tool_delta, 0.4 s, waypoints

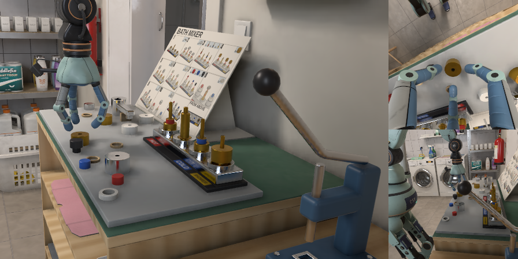R -248 260 899, 1 100 0, 48 -1 88, 51, tips 0 -33 146, 29 17 147, -29 16 146. Base. Camera 325, 1 28 96, 100 -5 0

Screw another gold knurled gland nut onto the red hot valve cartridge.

R500500528500500500491t500504500i496497500m504498500 B499500500
